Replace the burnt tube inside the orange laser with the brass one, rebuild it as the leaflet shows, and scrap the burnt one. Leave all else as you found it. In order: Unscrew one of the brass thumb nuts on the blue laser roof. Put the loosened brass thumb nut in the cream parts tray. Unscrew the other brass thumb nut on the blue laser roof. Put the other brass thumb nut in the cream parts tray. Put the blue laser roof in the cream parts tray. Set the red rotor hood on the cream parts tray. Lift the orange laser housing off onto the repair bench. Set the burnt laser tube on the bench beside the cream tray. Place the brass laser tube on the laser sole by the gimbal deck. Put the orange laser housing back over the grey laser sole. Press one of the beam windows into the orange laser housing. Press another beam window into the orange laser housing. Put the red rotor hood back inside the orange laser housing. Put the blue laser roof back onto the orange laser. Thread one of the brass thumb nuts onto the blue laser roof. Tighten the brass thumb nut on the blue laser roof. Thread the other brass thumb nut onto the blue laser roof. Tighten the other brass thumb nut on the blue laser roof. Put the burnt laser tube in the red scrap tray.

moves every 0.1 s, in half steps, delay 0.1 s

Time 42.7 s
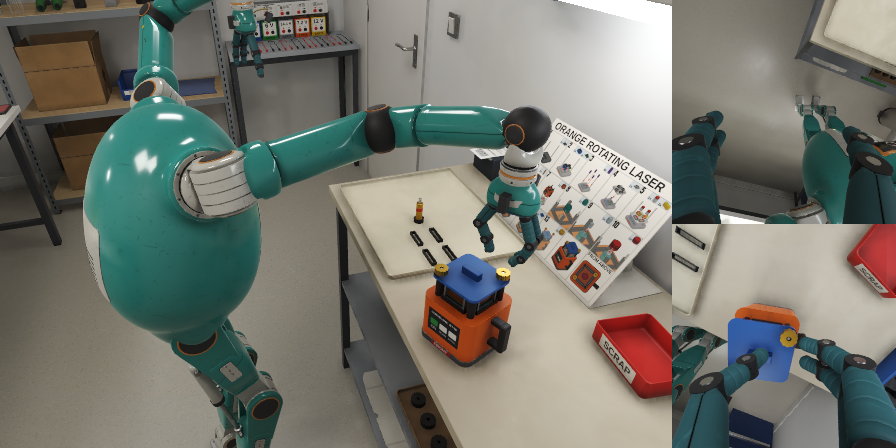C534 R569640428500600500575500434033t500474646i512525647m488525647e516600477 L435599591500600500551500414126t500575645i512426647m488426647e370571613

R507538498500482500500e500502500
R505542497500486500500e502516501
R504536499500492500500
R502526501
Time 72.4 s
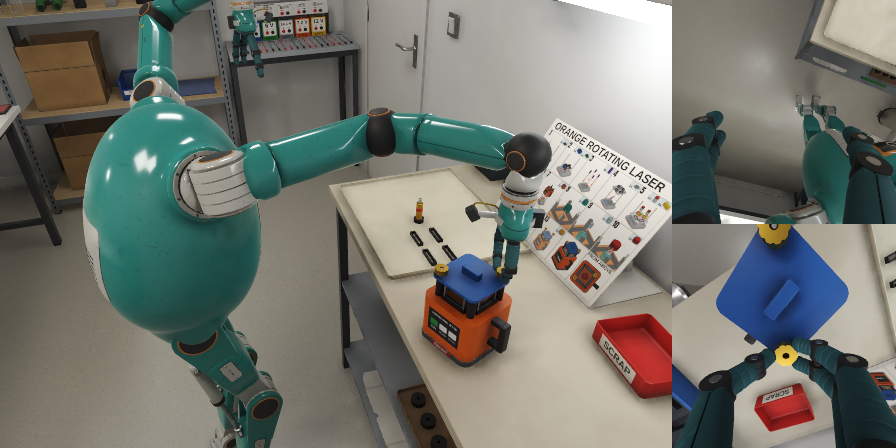C534 R571650427500600501509499600016t500483645i512517646m488516646e517602476 L435599591500600500551500414126t500575645i512426647m488426647e370571613

R504500501500388500500
R502498501500388500500
R502498501500388500500
R502498501500388500500
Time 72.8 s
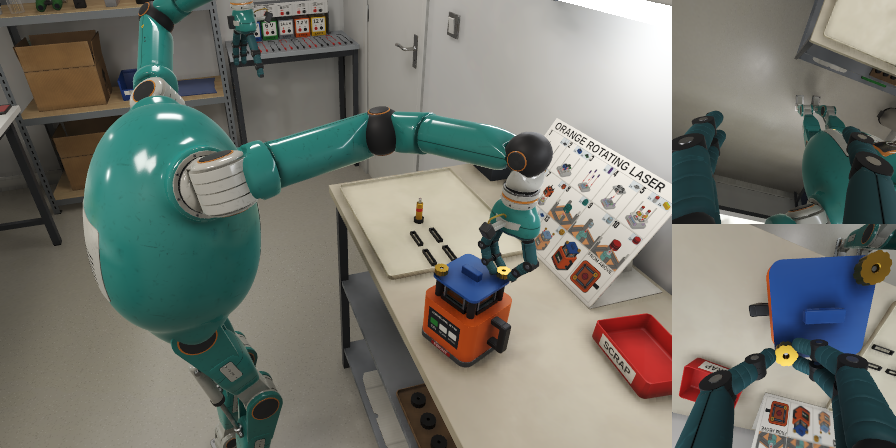C534 R571650427500600501433500574016t500483645i512517646m488516646e517601476 L435599591500600500551500414126t500575645i512426647m488426647e370571613

R501498502500388500500
R501500502498388499500
R501500502498388499500
R499498502500388500500
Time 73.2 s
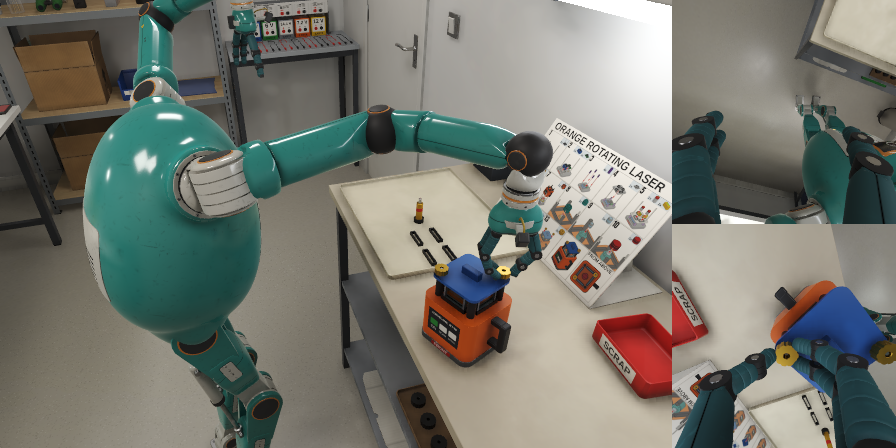C534 R571650427500600500400500500016t500484645i512517646m488517646e517600476 L435599591500600500551500414126t500575645i512426647m488426647e370571613

R500498500499388502500
R500500500500388500500
R500498500500388500500
R500498500500388500500e498486501
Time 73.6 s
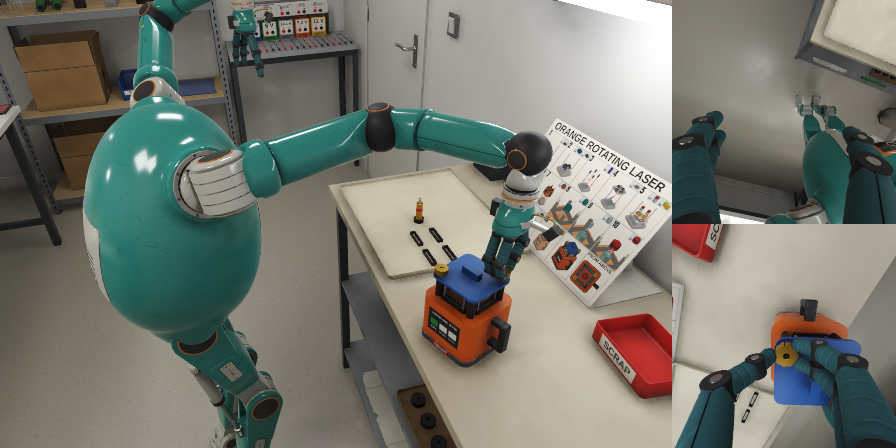C534 R571650428500600500432500426016t500484645i512517646m488517646e516599477 L435599591500600500551500414126t500575645i512426647m488426647e370571613

R500500500500388500500
R498500499500388500500
R499500498500388500500
R501500498500396500500
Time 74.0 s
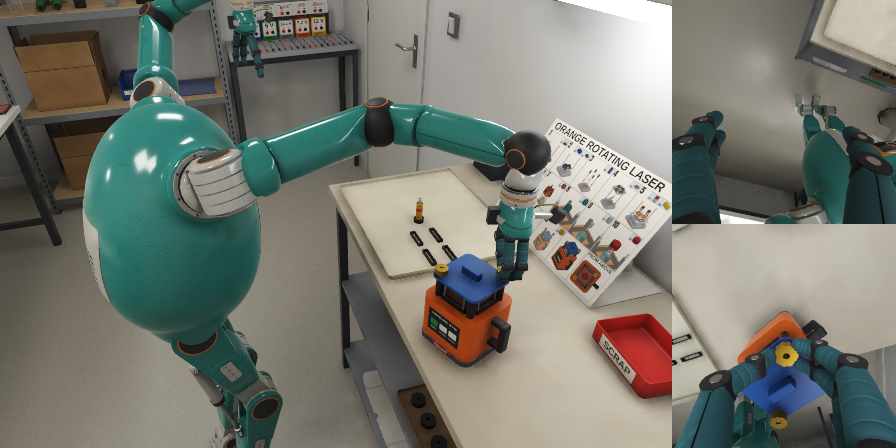C534 R571650428500600500509500400016t500484645i512517646m488517646e516597477 L435599591500600500551500414126t500575645i512426647m488426647e370571613

R501498498500436500500
R501496498500476500500
hold
hold
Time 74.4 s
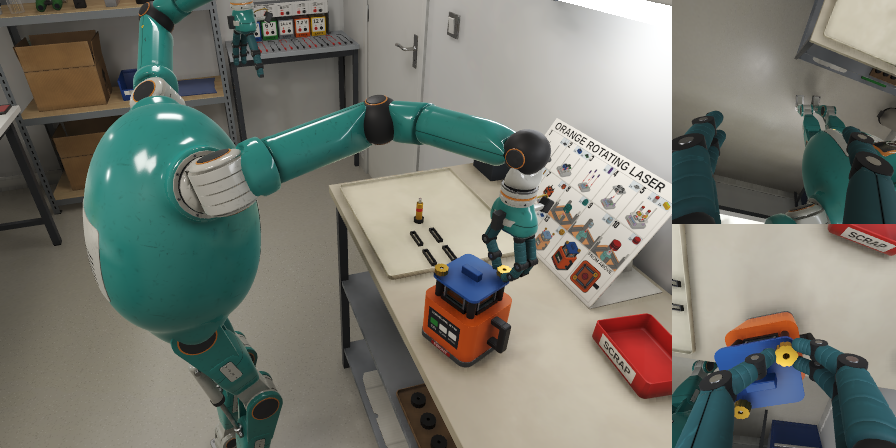C534 R571650428500600501547500412016t500483645i512517646m488517646e516596477 L435599591500600500551500414126t500575645i512426647m488426647e370571613

R502492501
R502486501
R500484500
R500488500
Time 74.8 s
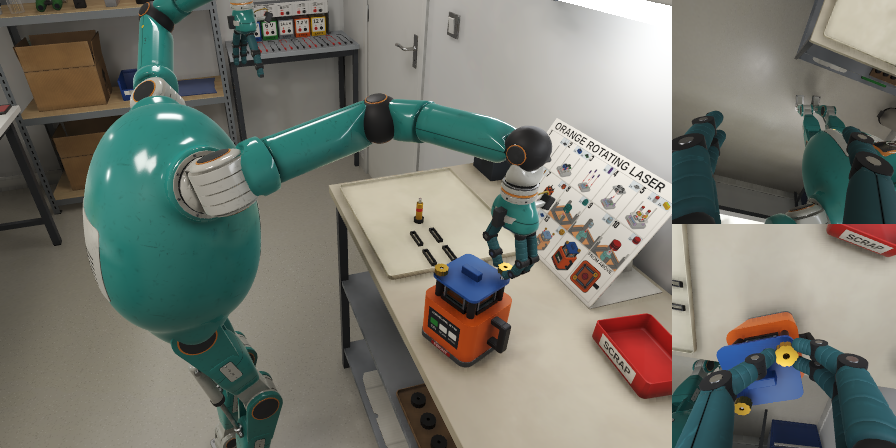C534 R571648428500600500547500412016t500484645i512517646m488517646e516595477 L435599591500600500551500414126t500575645i512426647m488426647e370571613

R500494500
hold
R500498500
hold
hold
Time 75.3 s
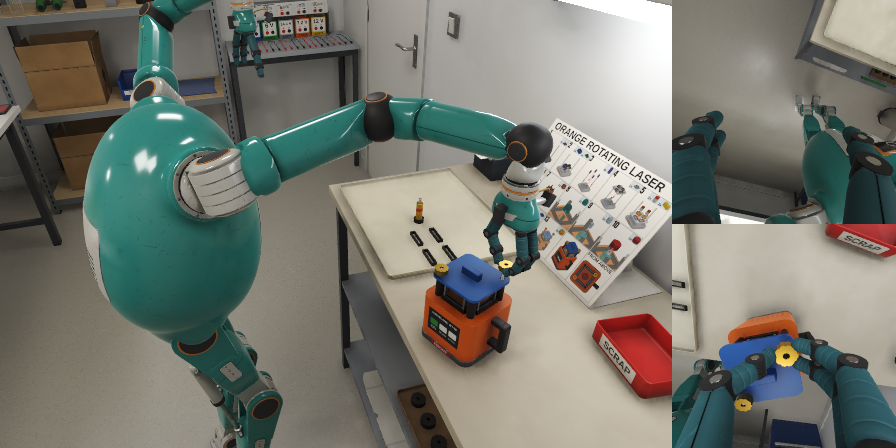C534 R571647428500600500547500411016t500484645i512517646m488517646e516594477 L435599591500600500551500414126t500575645i512426647m488426647e370571613

Re495470496
Re490440491
Re486430483
Re488434478
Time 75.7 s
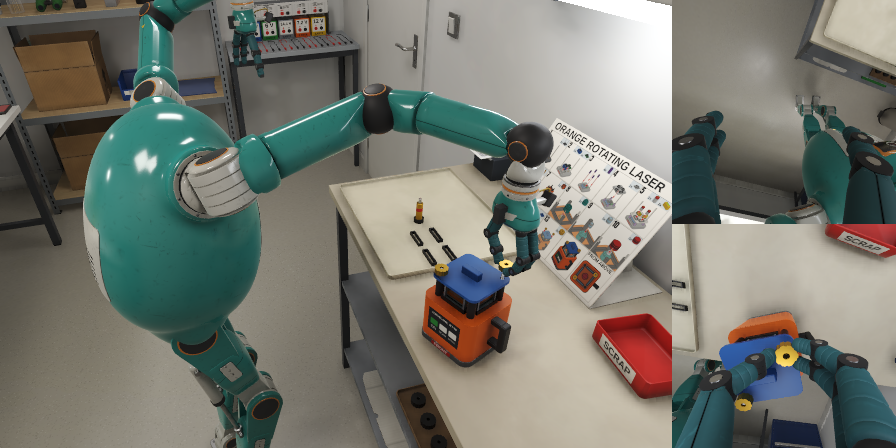C534 R571646427500600501546500411016t500484645i512517646m488517646e514588476 L435599591500600500551500414126t500575645i512426647m488426647e370571613

Re485434473
R500502500t500508497i500493497e486440469
Re486440463
R500500500e487446459
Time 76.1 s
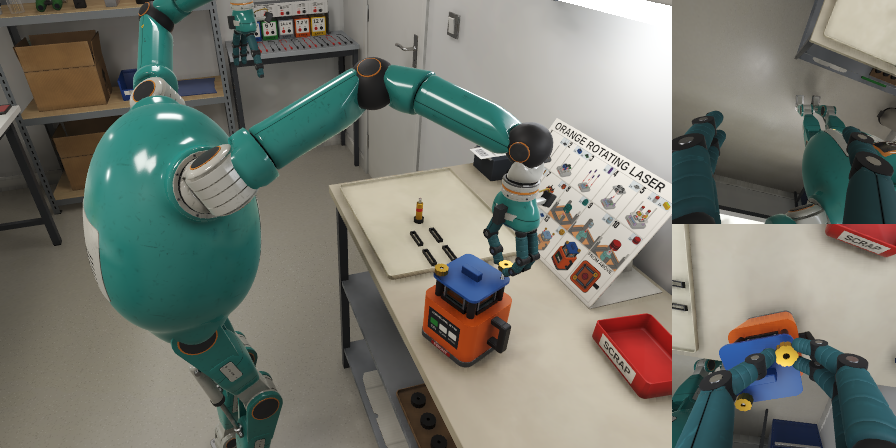C534 R571647427500600500546500411016t500484645i512517646m488517646e511574470 L435599591500600500551500414126t500575645i512426647m488426647e370571613

Re489456459
R502498501
hold
hold
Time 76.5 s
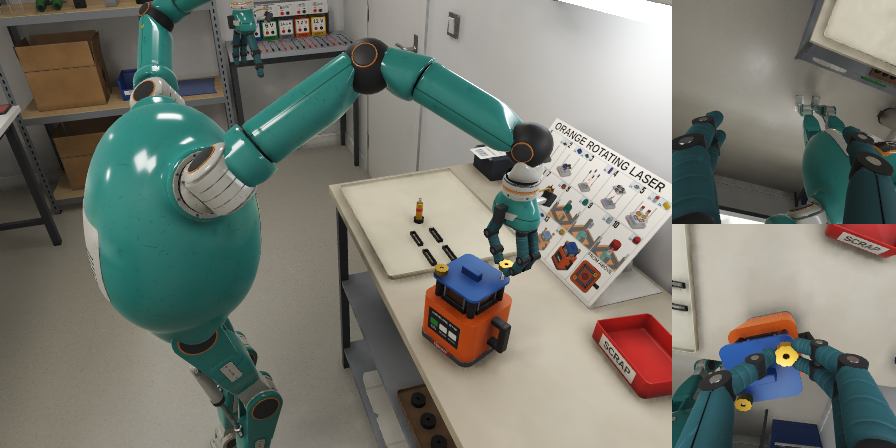C534 R571646427500600500546500411016t500483645i512517645m488517646e509565462 L435598591500600500551500414126t500575645i512426647m488426647e370571613

hold
hold
R493490508501506498500
R488480521501514498500
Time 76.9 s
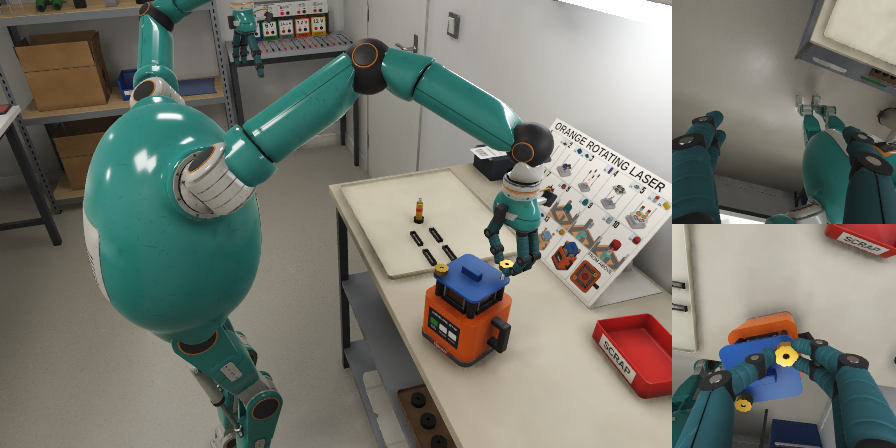C534 R571647427500600500546500411016t500483645i512517645m488517646e509565463 L435599591500600500551500414126t500575645i512426647m488426647e370571613

R476478545500528500500
R465486565499544502500e465496569
R458492581500556500500e458512594
R453498590500560500500e452530607
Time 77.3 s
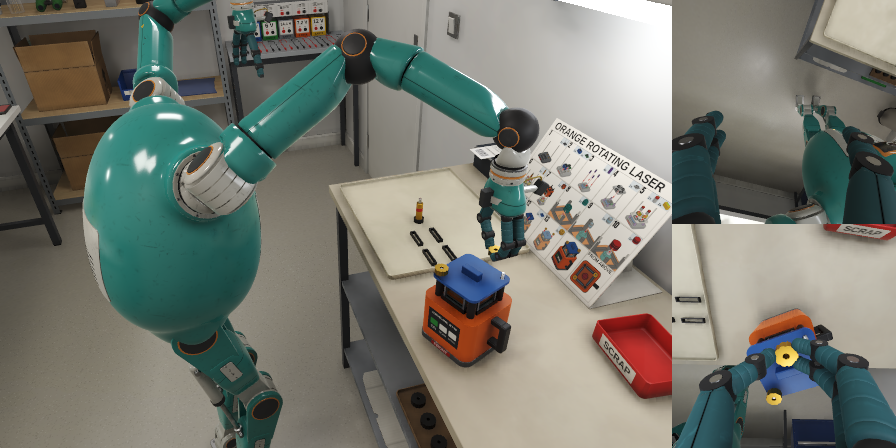C534 R566643436500600500527500404016t500483645i512517645m488517646e504563472 L435599591500600500551500414126t500575645i512426647m488426647e370571613

R452500594500560500500e447528597
R453502590502556501500e444522579
R456512581502546501500e448520564
R460524574499540502500e455536562
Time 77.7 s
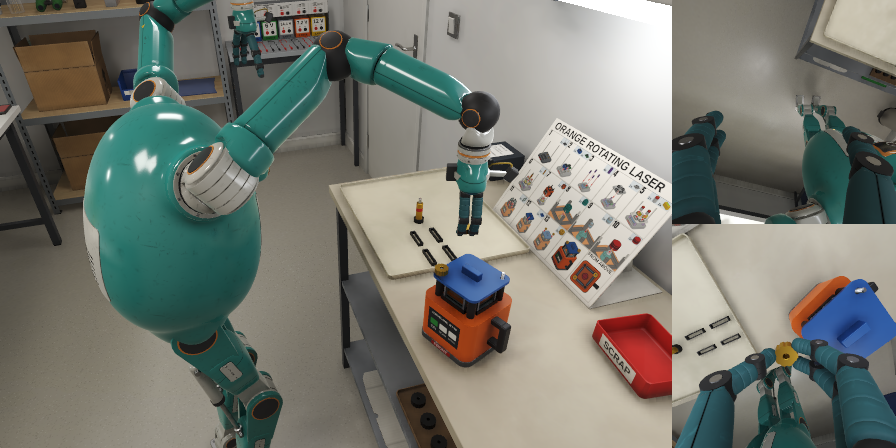C534 R556643456501600500484500401016t500483645i512517645m488517646e493568493 L435599591500600500551500414126t500575645i512426647m488426647e370571613

R462544572499546502500e458556565
R464556575502554501500e457560561
R464562575502558501500e454554551
R462566574502560501500e452550542
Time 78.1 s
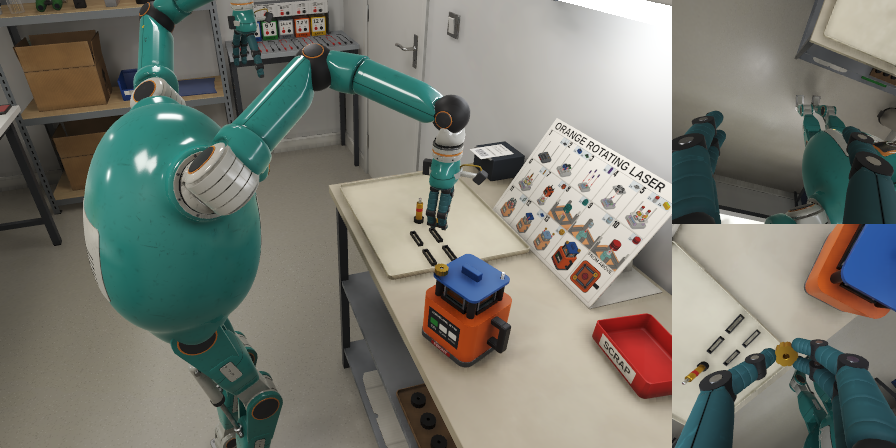C534 R548651472501600500451500413016t500483645i512517645m488517646e483578506 L435599591500600500551500414126t500575645i512426647m488426647e370571613

R460568572500560500500e452548538
R462566572500560500500
R462568572502560501500
R464564573502560499500
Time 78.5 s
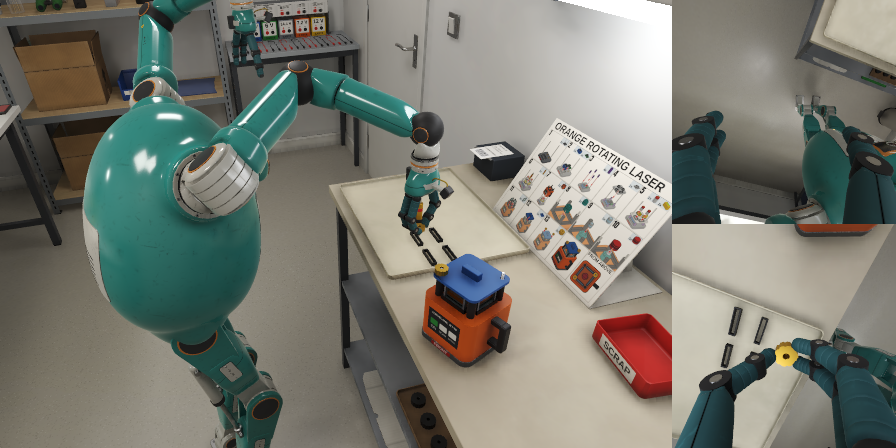C534 R539666487500600500418500443016t500483645i512517645m488517646e473589515 L435599591500600500551500414126t500575645i512426647m488426647e370571613

R463564570500558500500e457532519
R467562565500554500500e470508510
R475552549502542501500e485496502
R485544531502528501500e496500501
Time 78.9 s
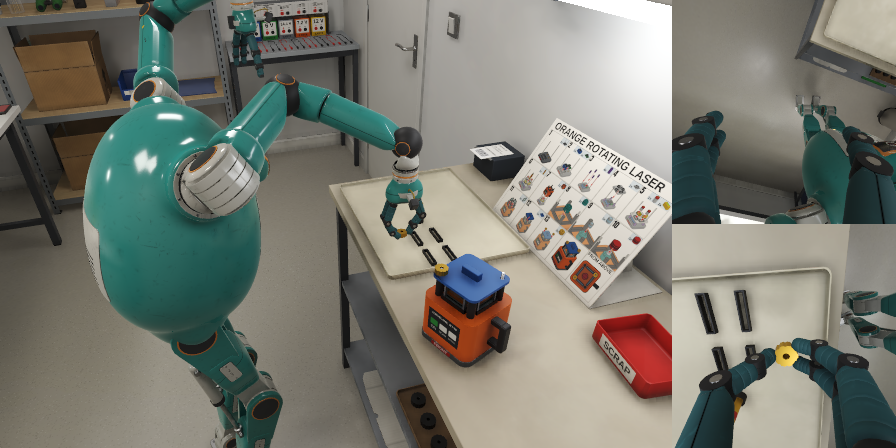C534 R532680502500600500402500482016t500483645i512517645m488517646e464596519 L435599591500600500551500414126t500575645i512426647m488426647e370571613

R494538515500514500500e504508501
R497536503500506500500
R502524501
R502518501
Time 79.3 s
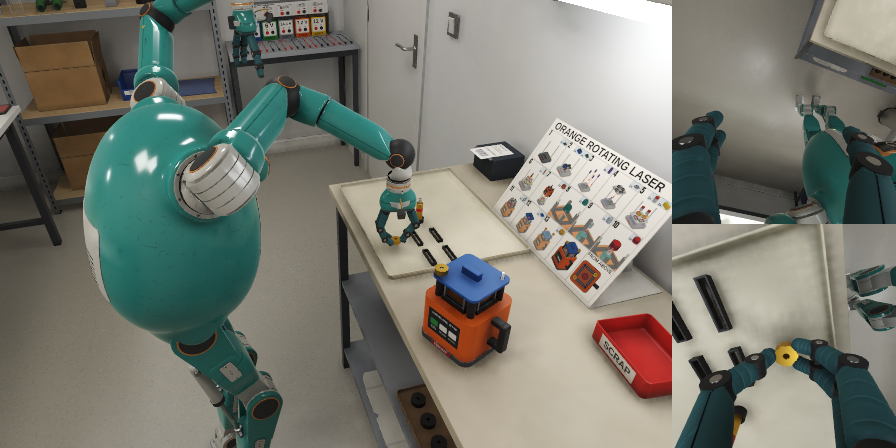C534 R530689506500600500400500495016t500483645i512517645m488517646e464598519 L435599591500600500551500414126t500575645i512426647m488426647e370571613

R500512500
hold
hold
hold
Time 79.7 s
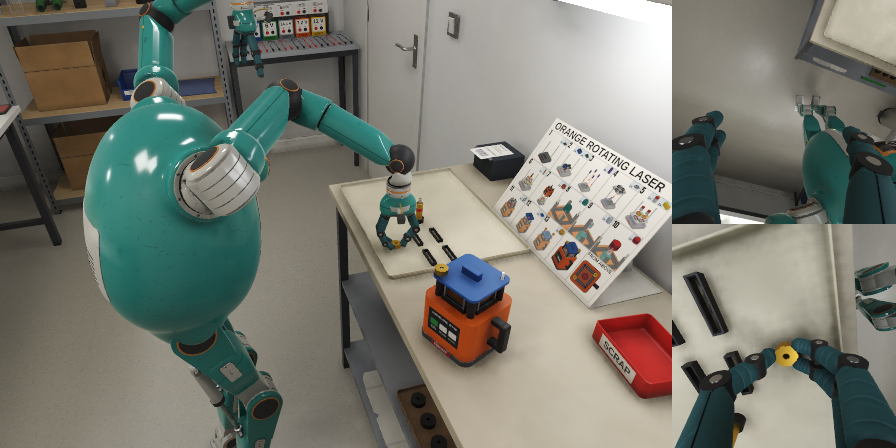C534 R530691507500600500400500496016t500483645i512517645m488517646e464599519 L435599591500600500551500414126t500575645i512426647m488426647e370571613

Rt500504498i500497499m500496498
Rt500501500i500500501m500499500
Rt500499500i500502500m500502500
Rt500498500i500503500m500503500
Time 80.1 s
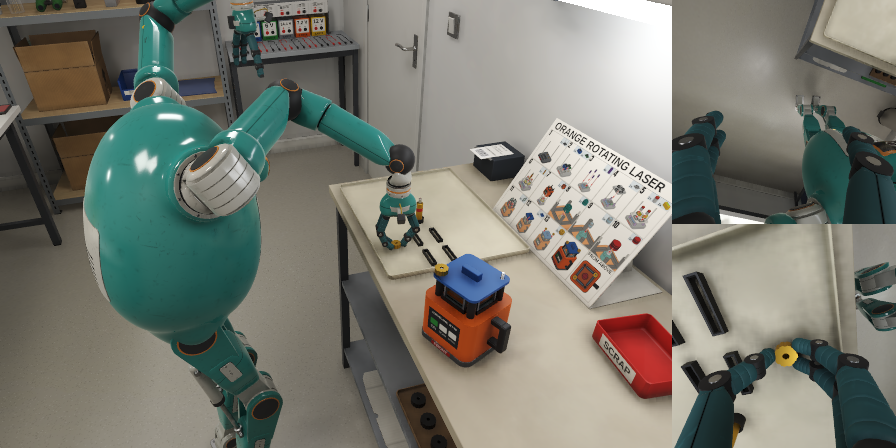C534 R530691507500600500400500495017t500483645i512517646m488517646e464599519 L435599591500600500551500414126t500575645i512426647m488426647e370571613

Rt500496500i500504500m500504500
Rt500493500i500507500m500507500
Rt500493500
Ri500504500
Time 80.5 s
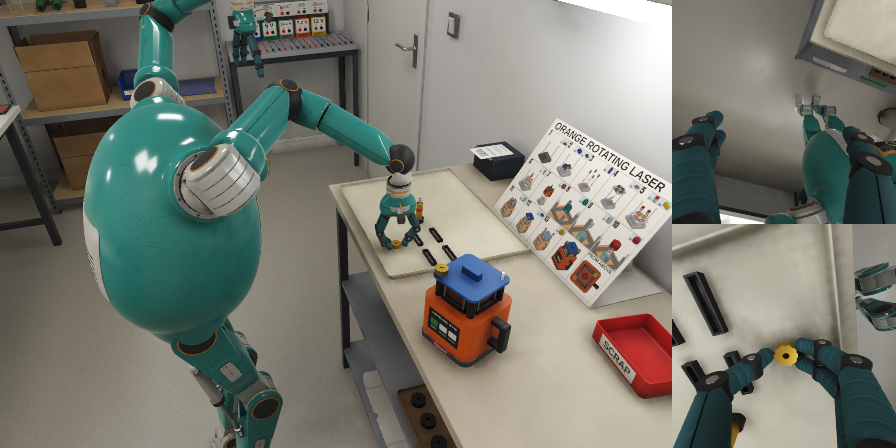C534 R530691507500600500400500495025t500479645i512521646m488521646e464599519 L435599591500600500551500414126t500575645i512426647m488426647e370571613

Rt500498500
hold
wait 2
R500482500i500500501
R501464498500502500500
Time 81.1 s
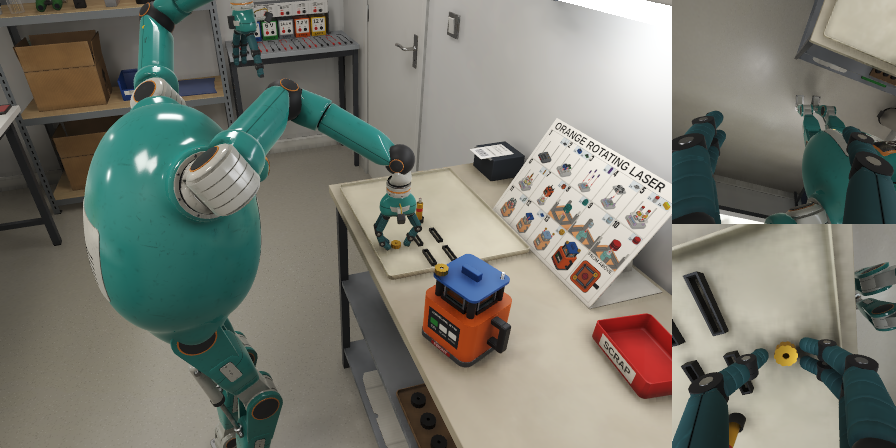C534 R530691507500600500400500495034t500474645i512525646m488525646e464599519 L435599591500600500551500414126t500575645i512426647m488426647e370571613

R501454490500516500500
R502454478500536500500
R507454462502560501500
R508456450502578501500e513472489
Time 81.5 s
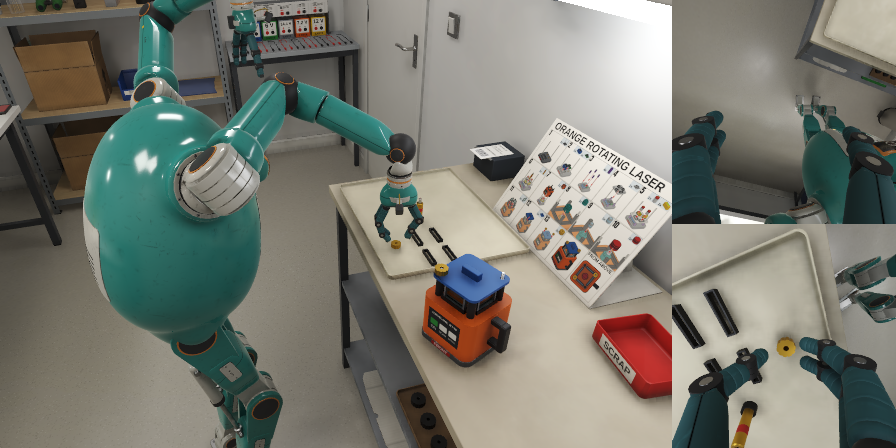C534 R530683504501600500400501508034t500474645i512525647m488525646e463595519 L435599591500600500551500414126t500575645i512426647m488426647e370571613

R510458445499586502500e518472489
R510456445499588502500e518476489
R508460444499588502500e519480491
R510456445500588500500e520478489
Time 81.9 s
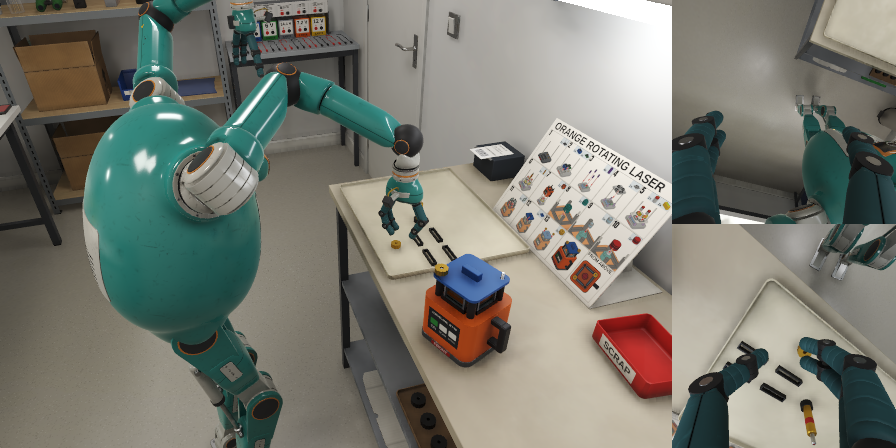C534 R532673493500600500423500564034t500474645i512525647m488525646e466589517 L435599591500600500551500414126t500575645i512426647m488426647e370571613

R510460445500588500500e522482490
R510458443500588500500e523480486
R508458444500588500500e523482486
R508458444500590500500e523484484
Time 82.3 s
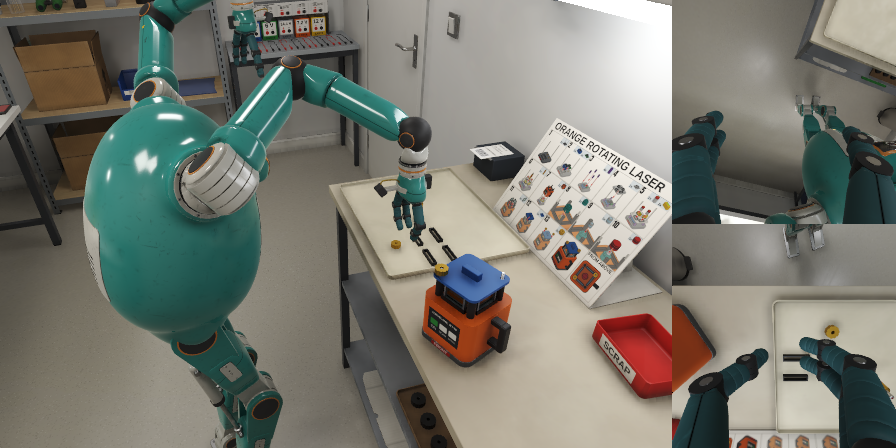C534 R534664481500600501478499598034t500474645i512525647m488525646e471585514 L435599591500600500551500414126t500575645i512426647m488426647e370571613

R510462445499590502500e527486485
R510458445500588500500e528486483
R510460445500588500500e528488483
R510458445500588500500e529486479
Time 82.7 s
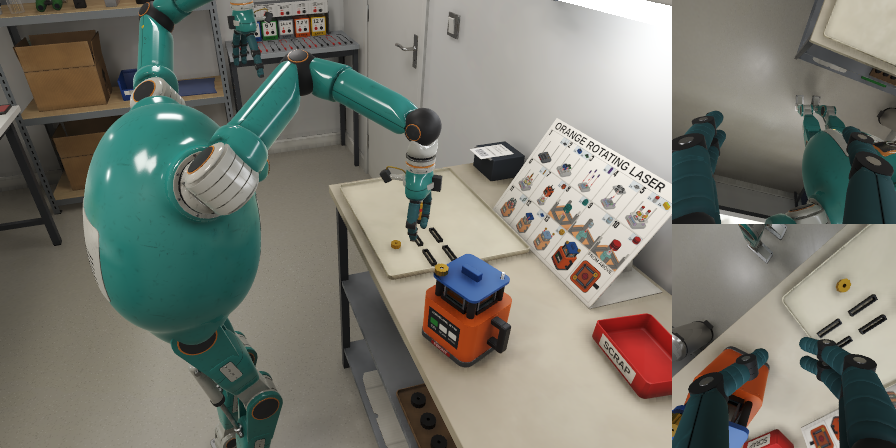C534 R536655469501600501543499590034t500474645i512525647m488525646e476581511 L435599591500600500551500414126t500575645i512426647m488426647e370571613

R510460445499582502500e531486478
R508462444499574502500e532488476
R509468440500566500500e534490475
R512474437500560500500e537492471
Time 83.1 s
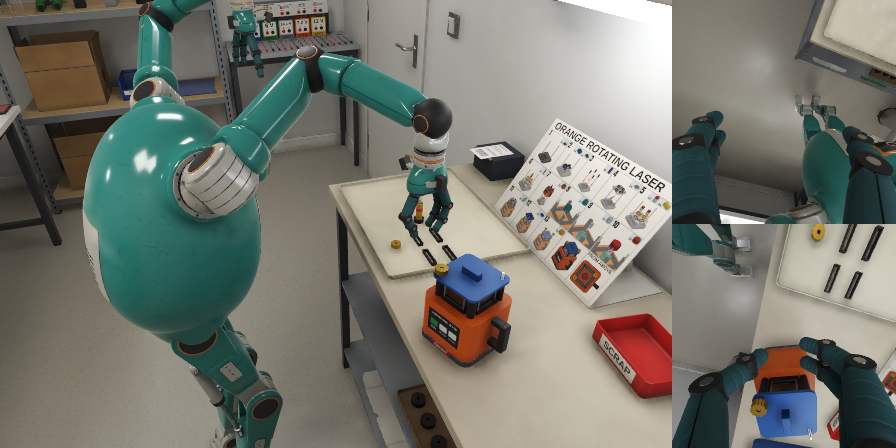C534 R538646457500600501587500549034t500474645i512525647m488525646e483578506 L435599591500600500551500414126t500575645i512426647m488426647e370571613

R513486435500568500500e544500471
R511492434500580500500e544506469
R511496434500586500500e544512469
R511494439498586499500e543510467
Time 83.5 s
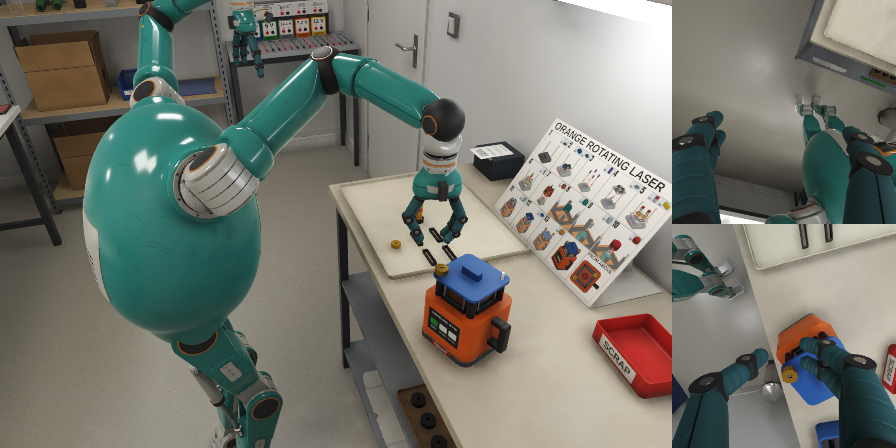C534 R540642444500600501600500499034t500474645i512525647m488525646e492578499 L435599591500600500551500414126t500575645i512426647m488426647e370571613

R508498450500570500500
R506498464500550500500
R504496480498526499500
hold
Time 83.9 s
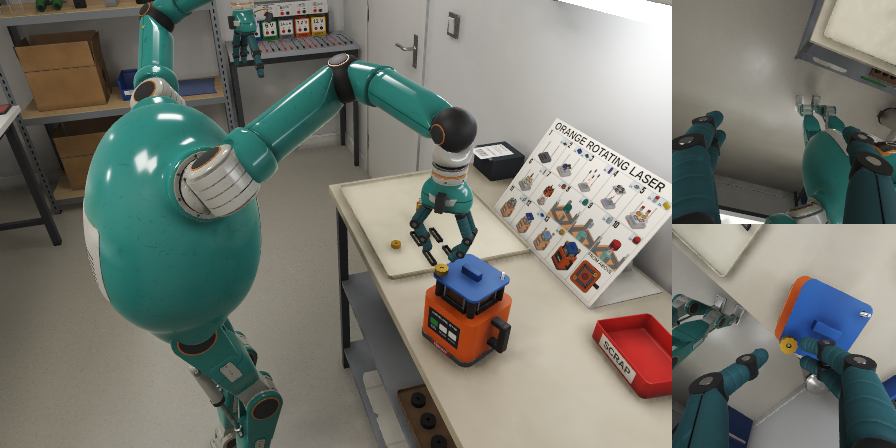C534 R542641433500600501586500449034t500474645i512525647m488525646e500580493 L435599591500600500551500414126t500575645i512426647m488426647e370571613

R500500500500500500500
hold
R500502500500502500500
R500514500500512500500
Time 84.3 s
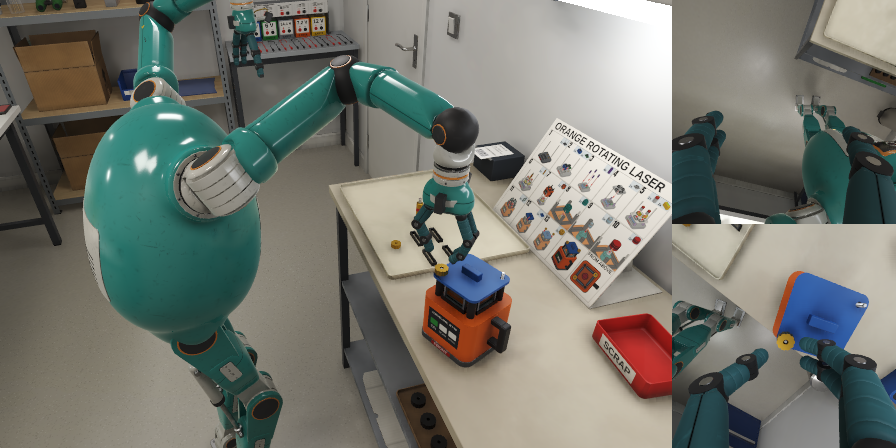C534 R542641432500600500584500446034t500474645i512525647m488525646e500580493 L435599591500600500551500414126t500575645i512426647m488426647e370571613

R500526500500520500500
R502534501500520500500
R502534501500514500500
R501530498500508500500
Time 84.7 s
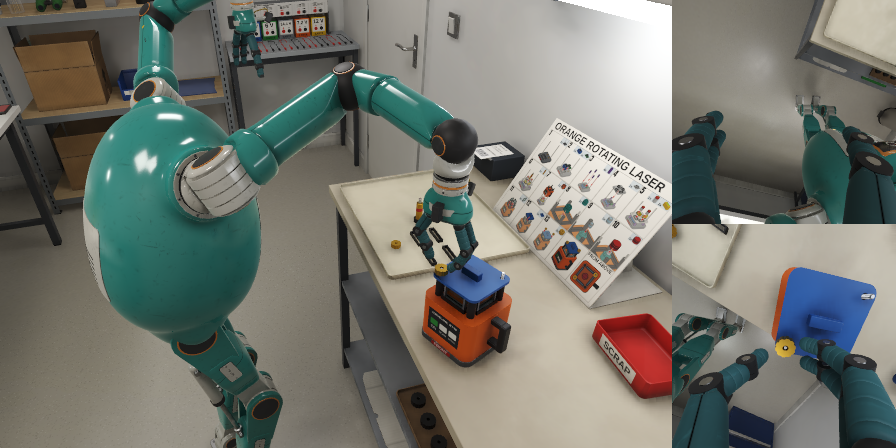C534 R543647432500600500577500436034t500474645i512525647m488525646e501584493 L435599591500600500551500414126t500575645i512426647m488426647e370571613

R501524498
R500514500
hold
hold
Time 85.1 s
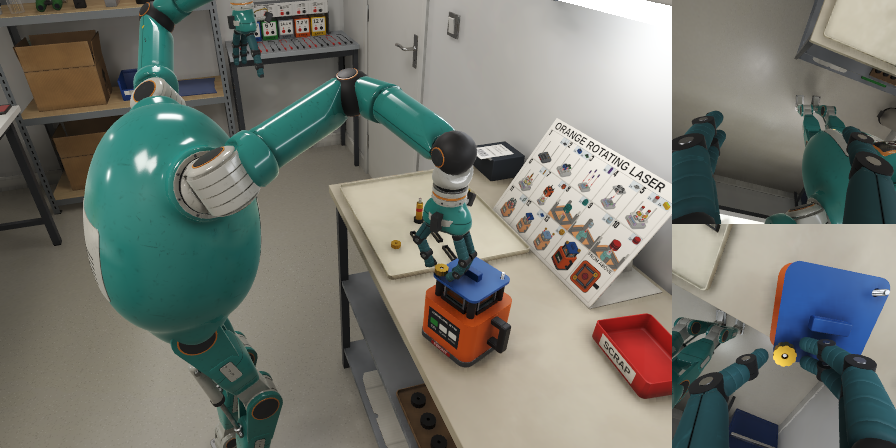C534 R543651432500600500575500434034t500474645i512525647m488525646e502587494 L435599591500600500551500414126t500575645i512426647m488426647e370571613

Rt500504500i500495500m500497500
Rt500511500i500489500m500489500
Rt500511500m500489500
Rt500503499i500497499m500498500
Rt500506498i500496498m500497499
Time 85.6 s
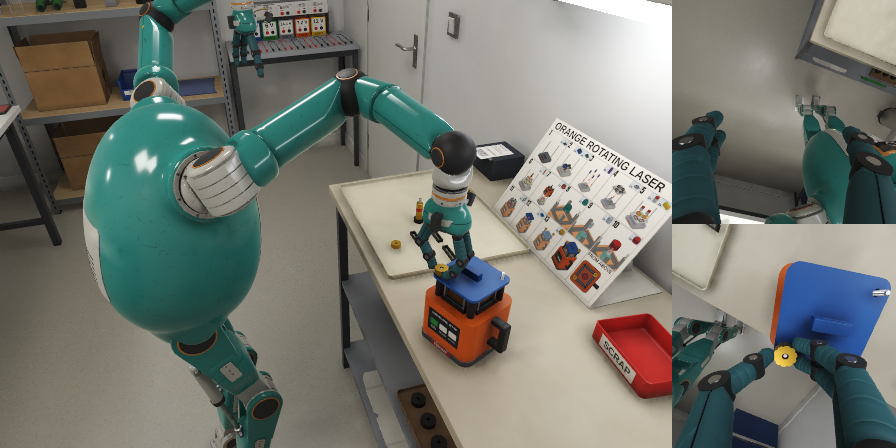C534 R543651432500600500575500434018t500482646i512517647m488517647e502587494 L435599591500600500551500414126t500575645i512426647m488426647e370571613

Rt500509496i500493497m500494498
Rt500510496m500493497
Rt500510496i500492498m500493498
Rt500510496
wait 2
R500498500500456500500e497484495
R501498498500410500500
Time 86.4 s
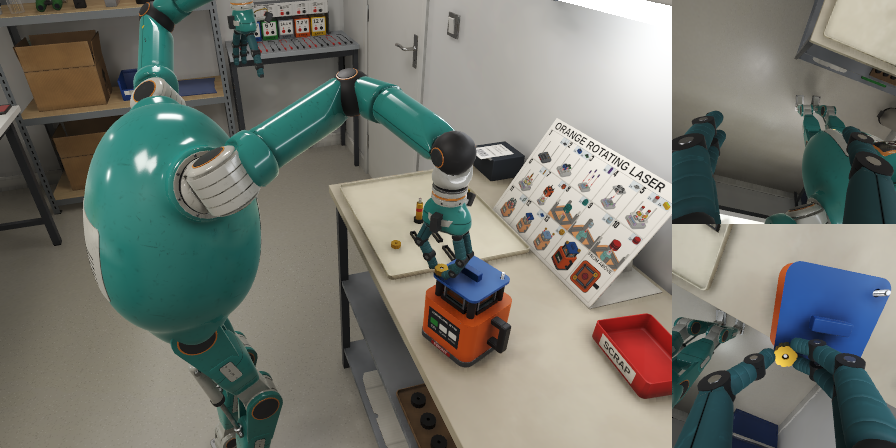C534 R543651432500600500578500437016t500483645i512515646m488517646e502587494 L435599591500600500551500414126t500575645i512426647m488426647e370571613

R501498498500392500500
R501500498500390500500e496474493
R501500498500390500500
R501498498500392500500
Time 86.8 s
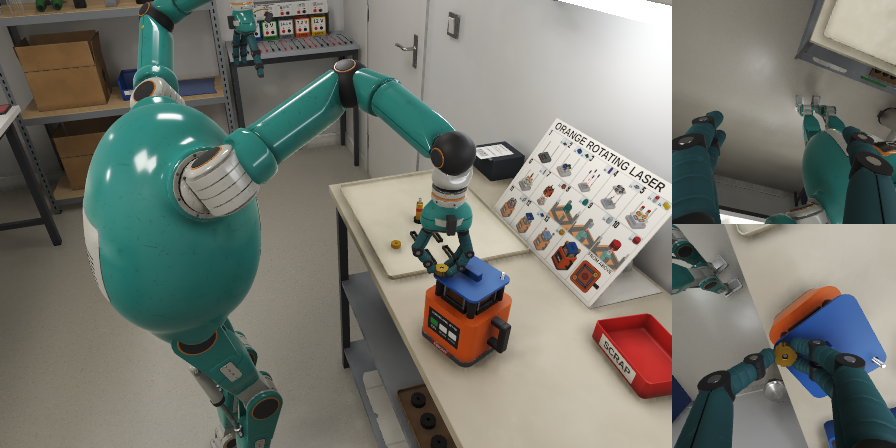C534 R542651431500600501599500511016t500482645i512515646m488516646e501582492 L435599591500600500551500414126t500575645i512426647m488426647e370571613

R502498499500392500500e495472488
R502500499500390500500
R502500499500390500500
R504500499500390500500e496468484
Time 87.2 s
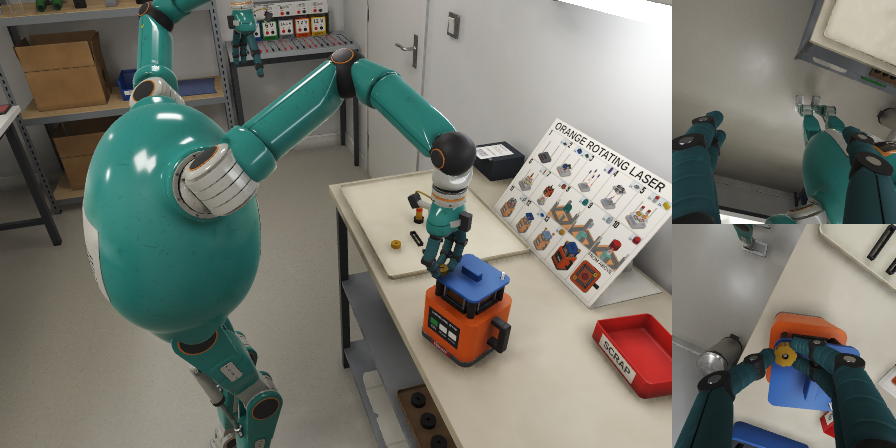C534 R542651431500600501561499579016t500482645i512515646m488516646e500576490 L435599591500600500551500414126t500575645i512426647m488426647e370571613

R504500499500390500500
R504498499500392500500
R504498501500392500500
R504500501501390498500e492464477
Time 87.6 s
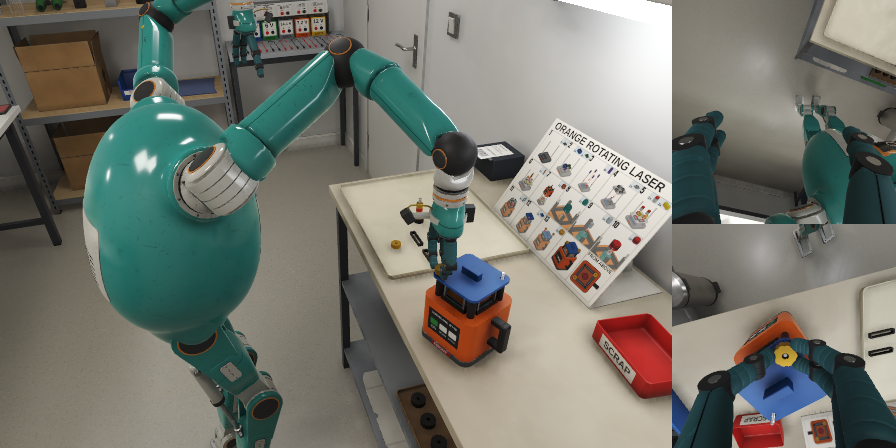C534 R543651431500600501485499599016t500483645i512515646m488516646e500570487 L435599591500600500551500414126t500575645i512426647m488426647e370571613

R504500501501390498500
R506500502498390499500
R505500504498390499500e489462472
R503500503500390500500
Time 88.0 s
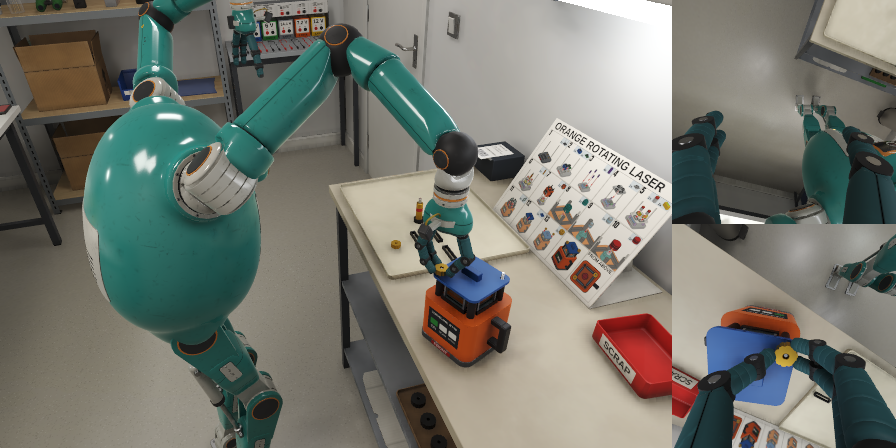C534 R543651431500600500418500557016t500483645i512516647m488517646e498563482 L435599591500600500551500414126t500575645i512426647m488426647e370571613

R503500503501390498500
R503500503501392498500
R503498505500392500500
R503500505500390500500t500509497m500492497e494480477
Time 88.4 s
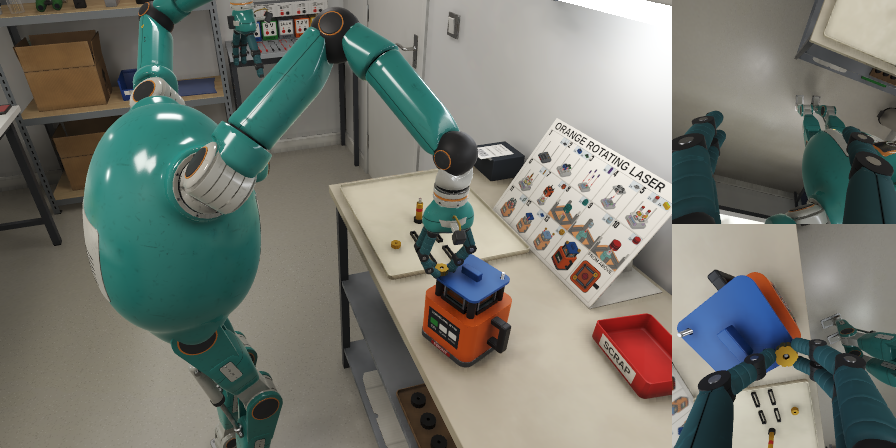C534 R543651431500600500402500480016t500483645i512516647m488517646e496555474 L435599591500600500551500414126t500575645i512426647m488426647e370571613

R501500504500390500500e496492493
R501500504500392500500e498498501
R499500502501392498500e498498499
R499500502500390500500e500504508
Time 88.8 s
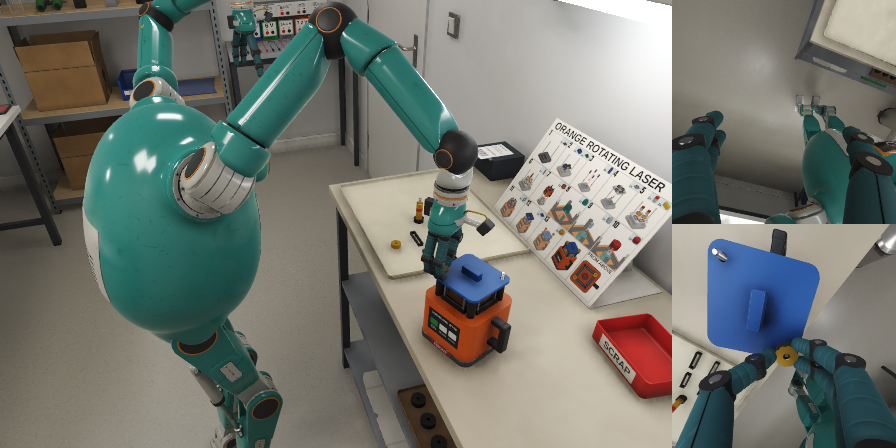C534 R543651432500600500447500416016t500484645i512516647m488517646e495552471 L435599591500600500551500414126t500575645i512426647m488426647e370571613

R499500502500390500500e499498498
R500500500500398500500t500506498i500494498m500494498
R500500500501436498500t500502499i500498499m500498499
R502500501500476500500t500499500i500501500m500501500
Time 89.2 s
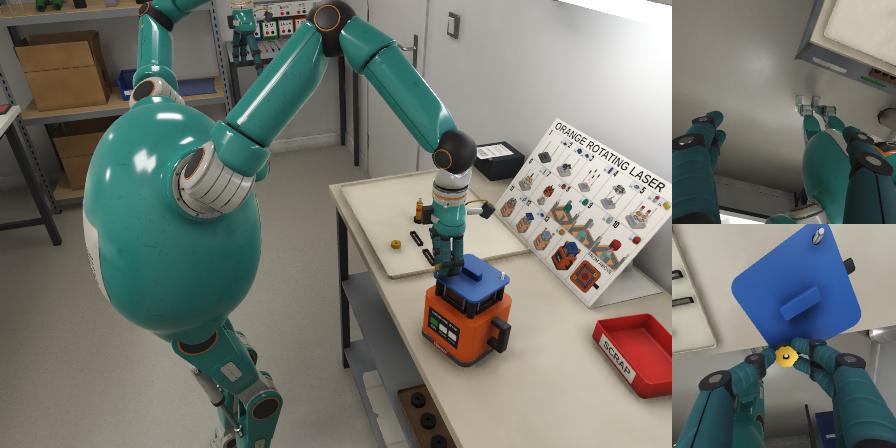C534 R543651432500600500519500402016t500483645i512516647m488517646e494551470 L435599591500600500551500414126t500575645i512426647m488426647e370570613

Rt500498500i500503500m500503500
Rt500497500i500504500m500504500
Rt500497500i500504500
Rm500502500
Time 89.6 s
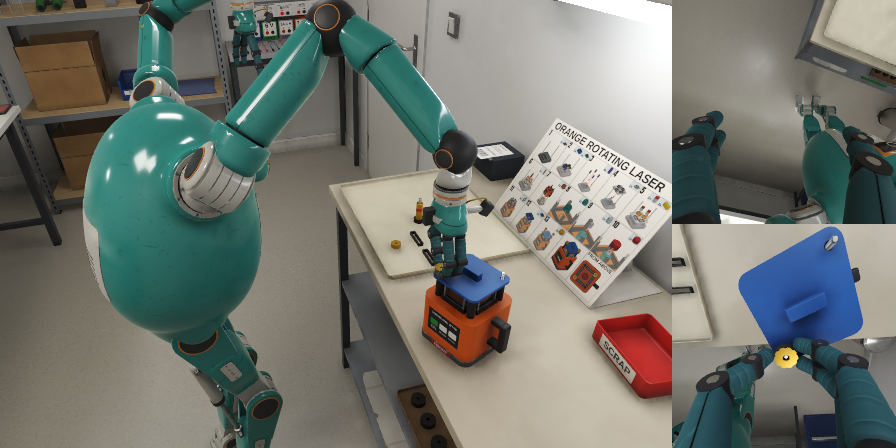C534 R543651432500600500523500403022t500480645i512519647m488520646e494550469 L435599591500600500551500414126t500575645i512426647m488426647e370571613

Ri500503500
Rt500499500
Rt500499500i500501500
hold
Rt500499500
hold
R500500500500508500500
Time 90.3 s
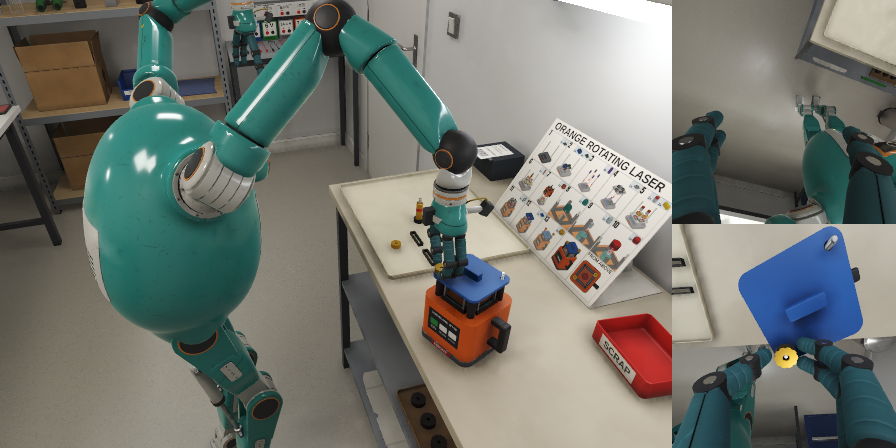C534 R543651432500600500523500403027t500478645i512522647m488522646e494550468 L435599591500600500551500414126t500575645i512426647m488426647e370571613

R500500500500546500500
R500500500500588500500
R502500501500608500500
R502500501500612500500
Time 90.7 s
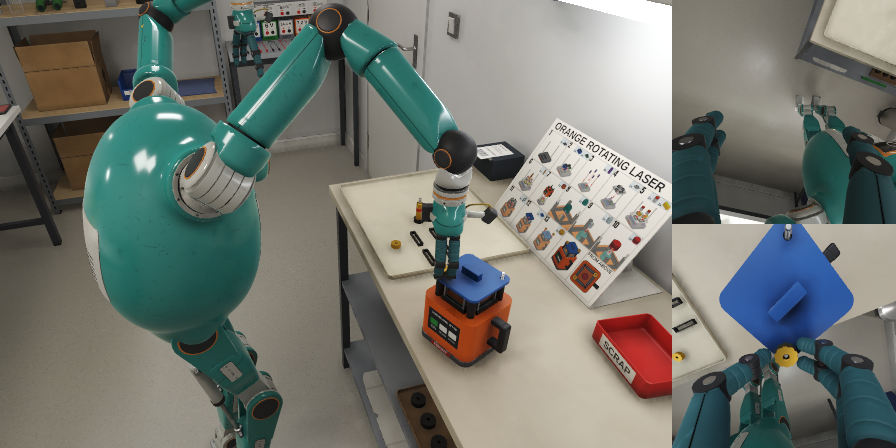C534 R543651432500600500480500402027t500477645i512522647m488522646e495553473 L435599591500600500551500414126t500575645i512426647m488426647e370570613

R501500498500612500500
R501500498500612500500
R501500498500612500500
R501500498500612500500
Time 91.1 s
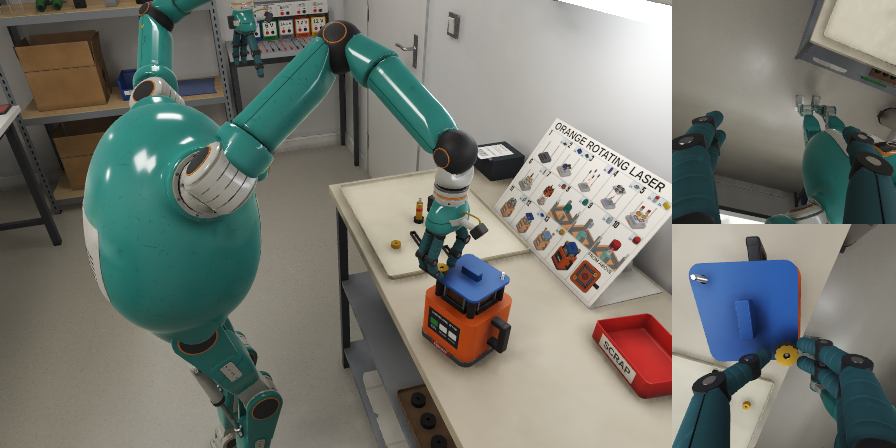C534 R543651432500600500414500449027t500477645i512522647m488522646e497561481 L435599591500600500551500414126t500575645i512426647m488426647e370570613

R501500498500612500500
R501500498500612500500e510530517
R499500498500612500500
R499502498500612500500
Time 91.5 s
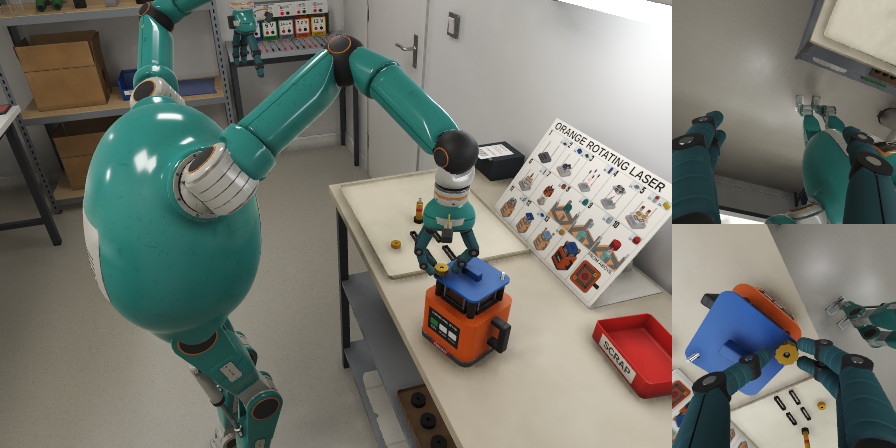C534 R543651431500600500404500529027t500477645i512522647m488522646e499569486 L435599591500600500551500414126t500575645i512426647m488426647e370571613

R499500498500612500500
R498500499500612500500e505526510
R498500499500614500500
R498500499500614500500
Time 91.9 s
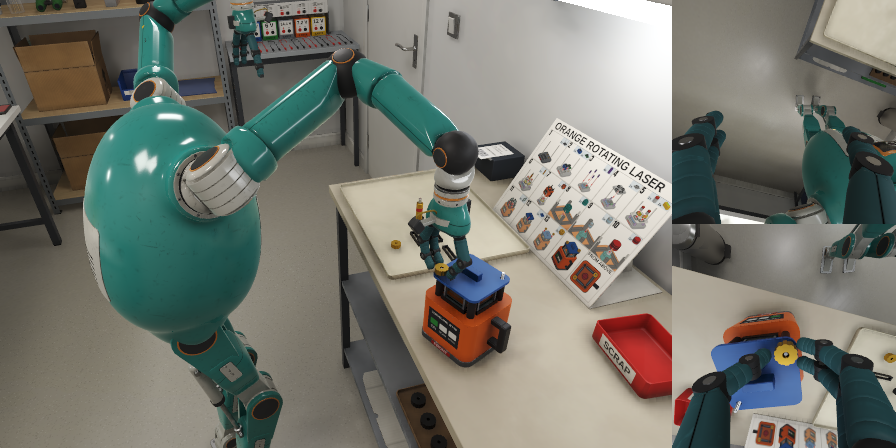C534 R543651431500600500457500590027t500477645i512522647m488522646e501576490 L435599591500600500551500414126t500575645i512426647m488426647e370571613

R498502499500612500500
R498500499500612500500e504522507
R498500499500612500500
R498500501500612500500
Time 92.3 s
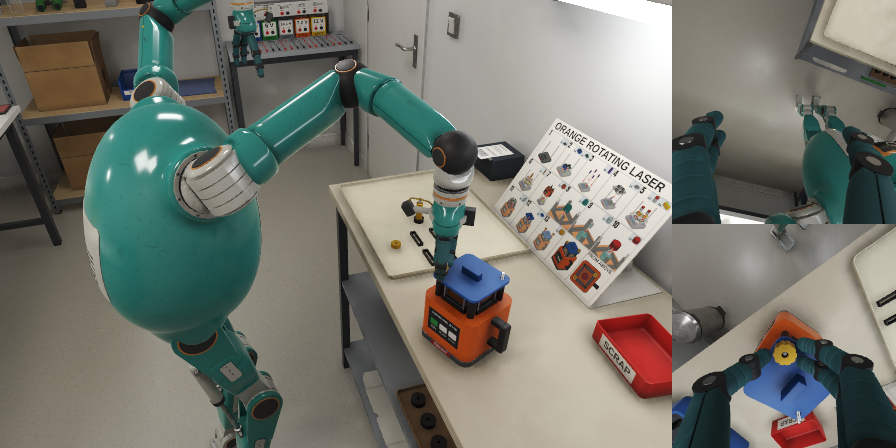C534 R543651431500600500539500592027t500477645i512522647m488522646e502582492 L435599591500600500551500414126t500575645i512426647m488426647e370571613

R499500502501612498500e502520507
R499500502501612498500
R500500500500612500500
R499502502500612500500t500504500i500496500m500497500e503520503
